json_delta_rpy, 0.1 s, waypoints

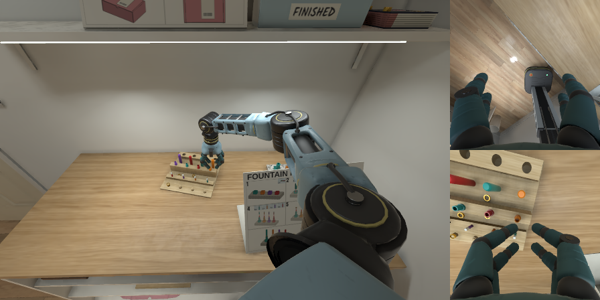R 541 -421 110, 0 0 -100, -71 -70 0, 20, tips 18 -18 131, 19 18 131, -19 18 131, -19 -18 131. L 510 214 386, 0 0 -100, 0 -100 0, 112, tips 19 66 131, 19 -66 131, -19 -66 131, -19 66 131. Base. Head -46 41. Camera 114 -61 684, 52 -54 -66, -72 -70 0

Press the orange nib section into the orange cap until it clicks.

{"right": {"position": {"x": 10.6, "y": 12.1, "z": -24.6}, "rotation": {"roll": 0.4, "pitch": 0.4, "yaw": 0.0}, "thumb": {"thumb_x": 0.0, "thumb_y": -0.2, "thumb_z": 0.1}, "index": {"index_x": 0.0, "index_y": 0.5, "index_z": 0.4}, "middle": {"middle_x": 0.0, "middle_y": 0.5, "middle_z": 0.4}, "ring": {"ring_x": 0.0, "ring_y": -0.3, "ring_z": 0.3}}, "left": {"position": {"x": -0.5, "y": -0.4, "z": 0.1}, "rotation": {"roll": -0.1, "pitch": 0.0, "yaw": 0.0}}, "base": {"forward": 0.1, "left": 0.3, "turn_left": 0.0}, "head": {"pan": 1.0, "tilt": -0.1}}
